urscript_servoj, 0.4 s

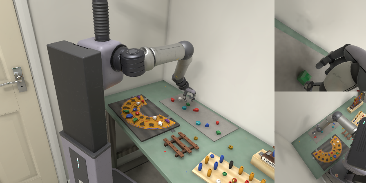R joints 97 23 29 79 62 47 -54, 573 -219 806, 0 0 -100, 72 -70 0, 17, tips 13 19 104, 13 61 105, 6 36 62, -8 34 56. Torso joints 832. Base. Camera -570 -684 1527, 69 54 -49, 62 -78 1
servoj([1.6896, 0.3929, 0.5106, 1.3739, 1.0814, 0.8146, -0.9463])
rq_move(200)
set_thumb([0.013, 0.019, 0.104])
set_index([0.013, 0.061, 0.105])
set_middle([0.006, 0.036, 0.062])
set_ring([-0.008, 0.034, 0.056])
set_torso([0.832])
set_base([0.000, 0.000, 0.0000])

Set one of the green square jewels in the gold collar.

servoj([1.6754, 0.3858, 0.5106, 1.3654, 1.0717, 0.8140, -0.9320])
set_thumb([0.013, 0.018, 0.104])
set_base([0.000, 0.000, 0.0002])
